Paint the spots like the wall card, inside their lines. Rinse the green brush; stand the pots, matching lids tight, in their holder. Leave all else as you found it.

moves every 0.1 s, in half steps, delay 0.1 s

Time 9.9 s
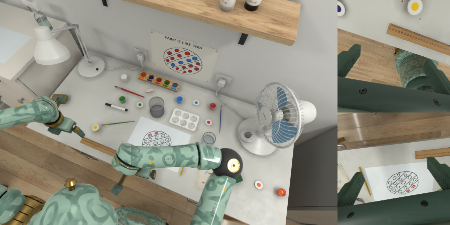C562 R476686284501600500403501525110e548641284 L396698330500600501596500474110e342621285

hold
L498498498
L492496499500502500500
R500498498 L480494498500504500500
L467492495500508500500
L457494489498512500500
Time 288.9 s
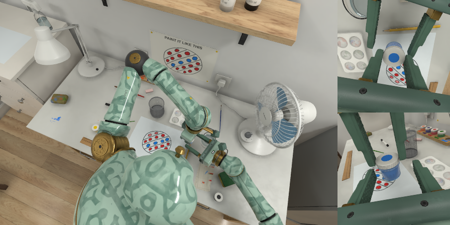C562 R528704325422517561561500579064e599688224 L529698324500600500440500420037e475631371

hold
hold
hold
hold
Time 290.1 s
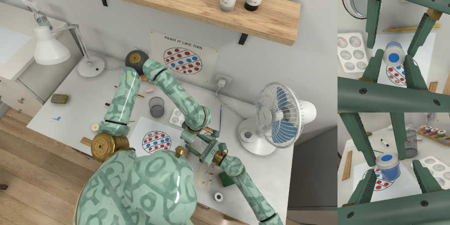C562 R528704325422517561561500579064e599688224 L529698324500600500440500420037e475631371

hold
hold
hold
R488502501500498500482
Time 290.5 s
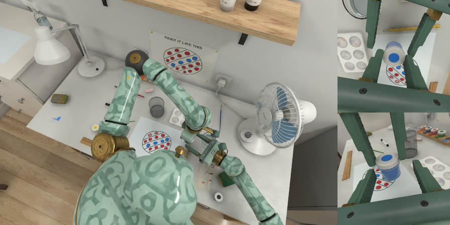C562 R528704325422517561561500579064e599688224 L529698324500600500440500420037e475631371

R480506502500498500460
R484504501500498500460 L500500500
R494502502500500498468
hold
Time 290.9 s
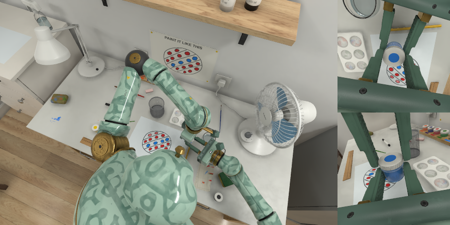C562 R526705325421517560560500580031e598688226 L529699324500600501440500420037e475631371

L502496496498506500500
L502496496498538500500
R496500500 L502498496498574498500
L502498498496592498500
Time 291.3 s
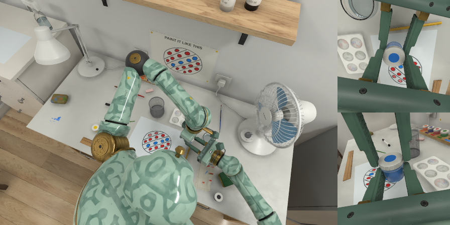C562 R525705325422517560561500580031e598688226 L529699324500600501426500433037e476634372

L502498498498594500500
L502498496498594500500
L502498496498594500500
L502498496498594498500
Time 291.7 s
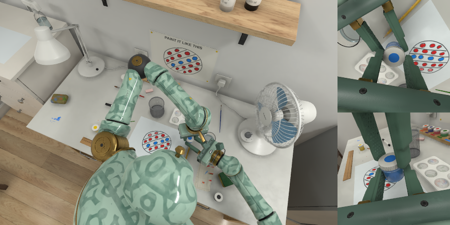C562 R525705325421517560560500580031e598688226 L529699324500600501400500496037e477641374

L502498496496594498500
L502498496496596500500
L502498496498594500500
L502498496498594500500
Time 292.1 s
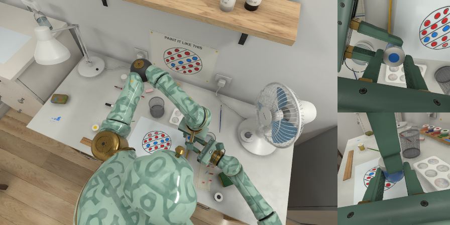C562 R525705325421517560560500580031e598688226 L529699324500600500421499561037e478648375

L502498496498594498500
L502498496498596498500
L500498496498598500500
L500498496498598500500
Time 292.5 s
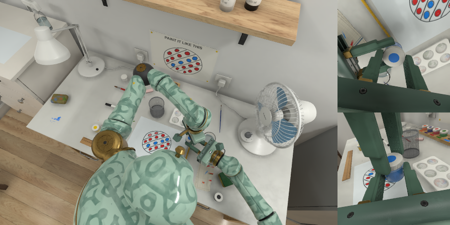C562 R525705325422517560561500579032e598688226 L530699324500600501478499597037e479655375

R498500498500496500500 L500498496498592500500
L500498496498560500500
hold
hold
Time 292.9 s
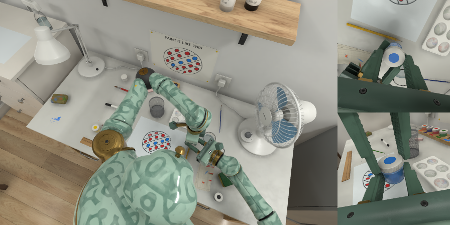C562 R525705326423517561562500578031e598688226 L530699324500600500527500596037e480659375

hold
hold
hold
hold
